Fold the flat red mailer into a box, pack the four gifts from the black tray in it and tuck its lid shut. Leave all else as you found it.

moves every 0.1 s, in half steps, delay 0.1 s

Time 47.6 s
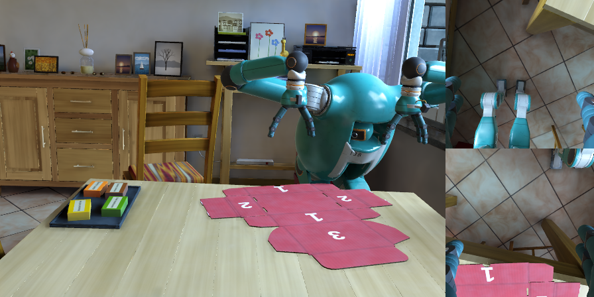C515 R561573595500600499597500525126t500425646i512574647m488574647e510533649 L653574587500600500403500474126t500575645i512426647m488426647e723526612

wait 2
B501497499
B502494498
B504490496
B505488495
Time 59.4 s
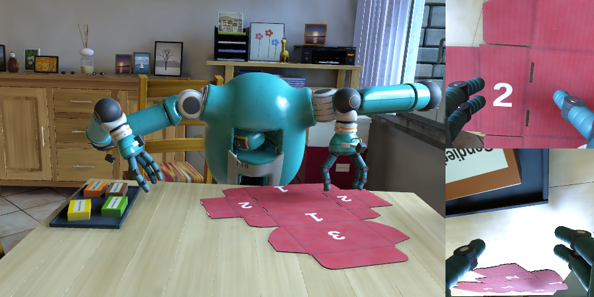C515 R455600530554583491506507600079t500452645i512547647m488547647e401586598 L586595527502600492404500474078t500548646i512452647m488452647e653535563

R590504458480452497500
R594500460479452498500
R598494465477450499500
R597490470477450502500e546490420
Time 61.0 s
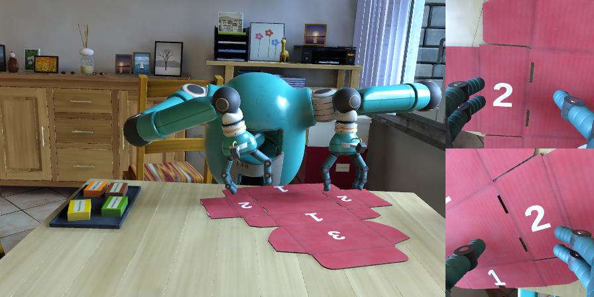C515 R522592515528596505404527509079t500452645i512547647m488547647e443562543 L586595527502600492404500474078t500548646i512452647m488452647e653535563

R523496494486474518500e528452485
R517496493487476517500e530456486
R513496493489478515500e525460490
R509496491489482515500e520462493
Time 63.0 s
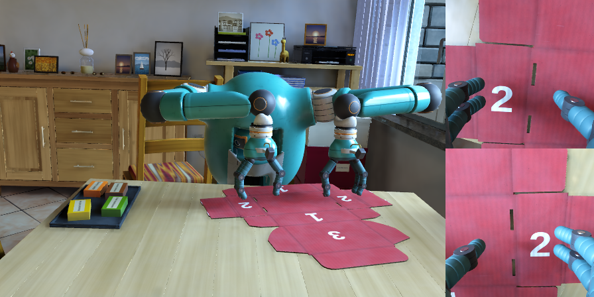C515 R526599510502600491404500473079t500452645i512547647m488547647e455548539 L587601527502600492404500473078t500548646i512452647m488452647e653537563

R500528500 L500518500
R500514500
L500502500
hold
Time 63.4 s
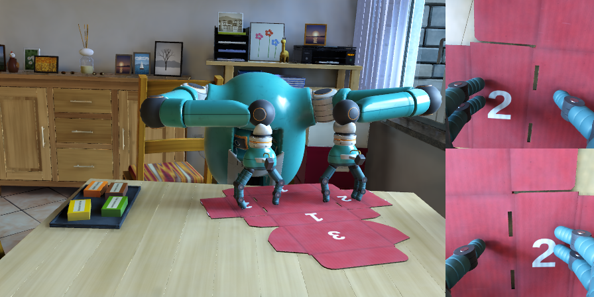C515 R526603510502600491404500473079t500452645i512547647m488547647e455550539 L587603527502600491404500473079t500548646i512452647m488452647e653538562

hold
R500502500 L500502500
R500504500 L500504500
R500506500 L500508500
hold
L500508500
R500506500 Lm500501500
R500506500502500499500 Lt500501499
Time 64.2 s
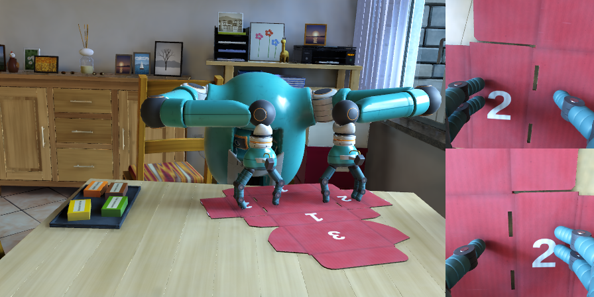C515 R526603510502600491404499473079t500452645i512547647m488548646e455550539 L586603527503600492404501473079t500548646i512452647m488452646e653538562

hold
hold
hold
R488506497502504499500 L490506490501504502500m500501501
R477506492502508499500 L479506478500508503500
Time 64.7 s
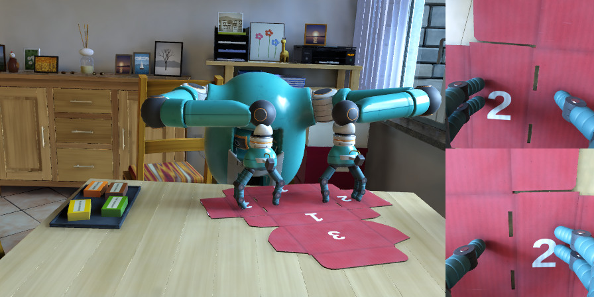C515 R526603510502600491404499473079t500452645i512547647m488548646e455550539 L587603527503600492404501473080t500549645i512452647m488452646e653539562

R466506487500510497500 L469504463498510501500m500503501
R460506485499512498500 L461506456498512501500
R454506484500514500500 L457506454500514503500m500505501
R452506485502514499500m500503500 L459506456500514503500m500506501
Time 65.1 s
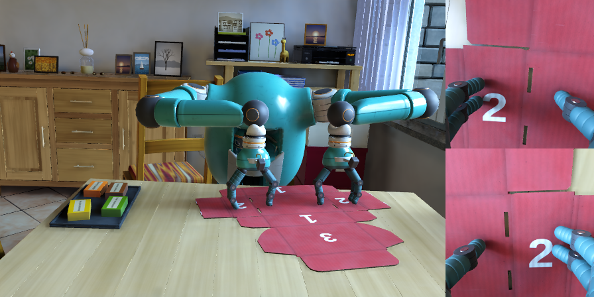C515 R519603508501600491402499481078t500452645i512547647m488545646e449550541 L580603519503600492402501481081t500549645i512452647m488449646e645541553

R451506483500514497500m500504500 L459506453498514501500t500498501i500501500m500504501
R451506483500514497500 L457506454498514501500t500494501i500504500m500506501
R451506483500514500500 L457506454500514503500t500491500i500507500m500508501
R451506483500514500500m500504501 L457506454498514501500m500508500
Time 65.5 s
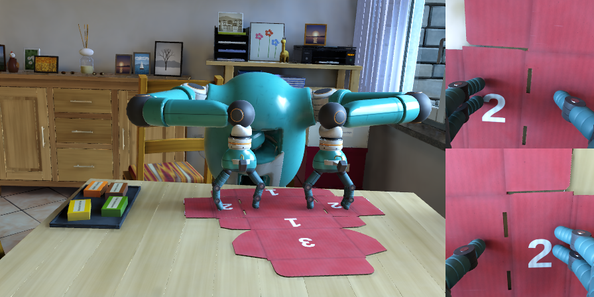C515 R509603505501600492400500491078t500452645i512547647m488546646e442550543 L571603510502600492400501491076t500546646i512454647m488450647e636543546

R454506484500514500500m500504501 L457508454498514501500t500496500i500503500
R457506484500514497500m500504501 L460508457498514501500t500501500i500499500m500504500
R462506488500512497500 L466508463498510501500t500503500i500497500m500502500
R470508489500508500500 L472508471498508501500t500504500m500501500
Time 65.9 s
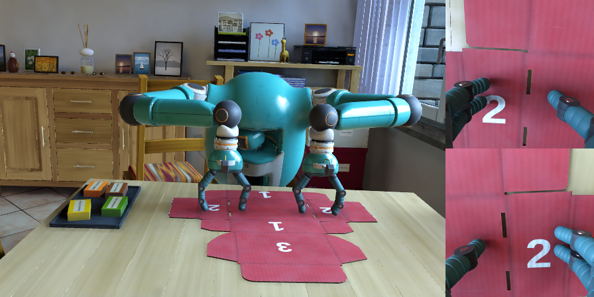C515 R500603502500600492400500501079t500452645i512547647m488548647e437550546 L562603501501600492400501500068t500542645i512458647m488455646e627545540

R483508493500504500500 L483506483t500504500i500497500m500500501
Lt500504500m500499501
Rm500502500 Li500498500
Lt500503500i500497499m500498500
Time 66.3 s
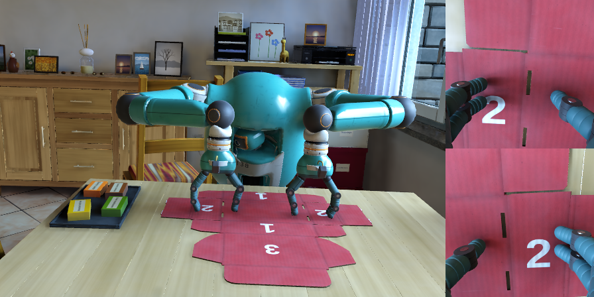C515 R498603501499600492400499504079t500452645i512547647m488548647e436550546 L560603498501600492400501503073t500545645i512455647m488454646e624545539

R497504500t500504499i500496499m500497500 Lt500496496i500504496m500505497
R495494503500500497500t500509493i500488489m500488490 L503494505500502503500t500491491i500512487m500512487
R493484515501500494500t500511489i500488488m500488489 L509482516501502504500t500487486i500514485m500515485e520484510
R489480540501500492500t500513486i500488486m500487486 L519478540503500508500t500488488i500511489m500512489
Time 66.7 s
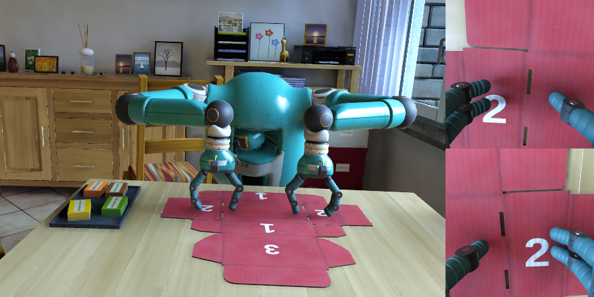C515 R497602502500600492400501504059t500460639i512536638m488537639e434549547 L560602500499600492400500503054t500537637i512466636m488466636e626543540

R485486565505500489500t500510490i500491492m500490491 L529486565505500511500i500503495m500503495
R478496582507498485500i500497496m500496495 L539498583508500514500t500496497i500503498m500503498
R475504592508498484500i500497499m500497499 L542506590509500516500t500498499i500503499m500503499
R475510592508498484500t500501502i500499500m500499500e436494558 L542510590509498516500t500501505i500505499m500505499
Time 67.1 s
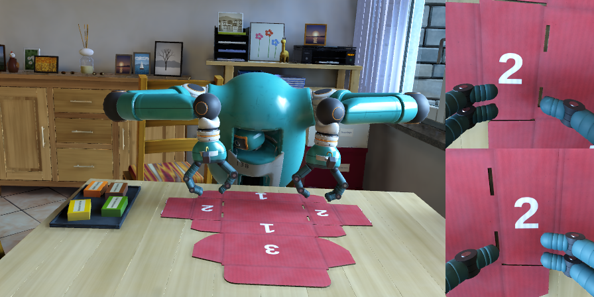C515 R493600516509599495400509503041t500471629i512529631m488529631e425549553 L567600514491600495400491503041t500529629i512471631m488471630e637542547

R479516584507498485500t500497507i500494499m500494499 L538514584509500513500t500506505i500502500m500502500
R486524559506500491500t500494504i500499500m500498500 L529524561507500510500t500499499
R492530533504500495500t500502498 L517532537505500507500
R497528512 L508528514
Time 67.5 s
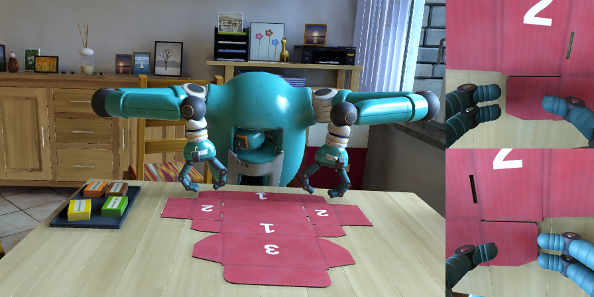C515 R489604531517599499402517503042t500467634i512526630m488526630e413549564 L573604529483598500402483502040t500531632i512473630m488474630e651542559

R498520504502500499500m500501500 L502520503
R500510500 L500510500
hold
Lm500499501
Li500499501
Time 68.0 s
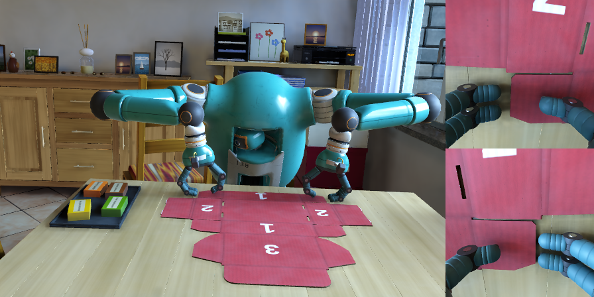C515 R489607532518598500402518503038t500472630i512527630m488526630e412551566 L574607530482598500402482502037t500528630i512474630m488474630e652544560

hold
R503502498m500501501 L494504499
R508502497 L490504500
R511502495m500501501 L486504500m500499501
R514500495i500501501 L483504500
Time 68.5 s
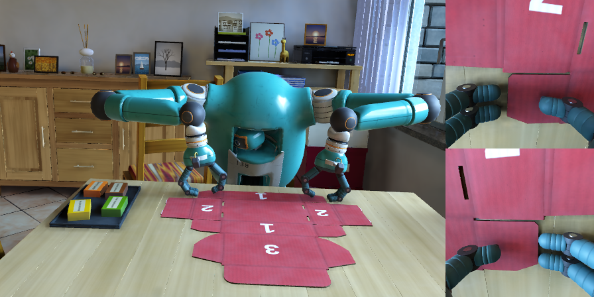C515 R490607532518598500402518503038t500472630i512527630m488527630e413551565 L572607531482598500402482502038t500528630i512473630m488473630e651544559

R509494496 L482504498i500499502
R505488497i500500501 L483502500m500499502
R505482497 L483500500
R506476498m500498499 L484496499m500502501
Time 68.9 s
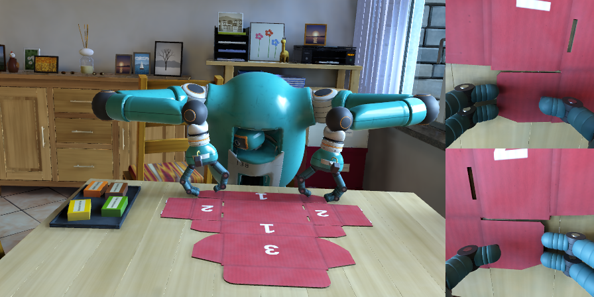C515 R491605531518598500402518503041t500472630i512531632m488530632e414550564 L570607531483598500402483502041t500528629i512470632m488470632e649545557

R510472497i500495499 L487488499i500503500
R516468498m500495498 L490478500i500505499m500505499e495486496
R524466500i500493498m500494498 L489470498i500506498m500507498e494482495
R530466498i500491497m500493497 L484466499i500507497
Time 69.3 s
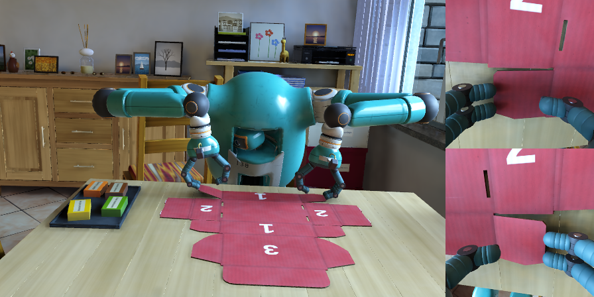C515 R493599531517599500402517503043t500472630i512532632m488531632e415548562 L569603531483598500402483502043t500528629i512468633m488468633e649542556

R538470498m500492497 L476464500i500508497m500509497
R543476499i500490498m500492498 L466462500i500509497m500510497
R546484499i500491499m500493499 L456466500i500510497m500511497
R546492499m500495500 L450474499i500510497m500511497
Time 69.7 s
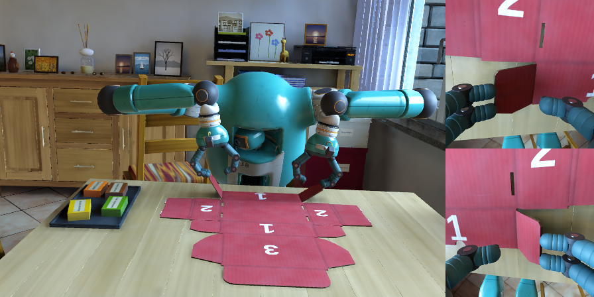C515 R499592531517599499402517503037t500472630i512526628m488525628e419546558 L565595531483599500402483502041t500528629i512470631m488470631e646540555

R546502499i500497502m500498502 L448482500i500508498m500509498
R544506500502498499500i500500503m500502503 L448486500
R538506502500490497500i500503503m500504503 L451492500500498500500i500498501m500500501
R532508507499482496500i500504503m500505502e520504486 L454498498500494503500i500495502m500495502e462494478
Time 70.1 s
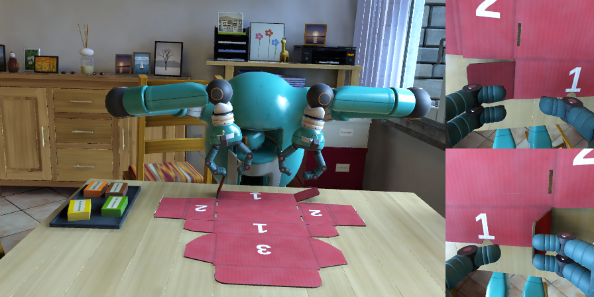C515 R510591531518598500402518500033t500472630i512521629m488522630e428547551 L553592531482598501402482502032t500528630i512478629m488479629e636540547

R527512510501474494500i500505503m500504501e515506490 L463504492500482503500m500494502
R524516513501472494500i500505502 L470510489499472506500
R519528509500478497500i500505501m500502500 L476522487499472506500
R513538508500486497500i500504501 L480534490500478503500i500499500
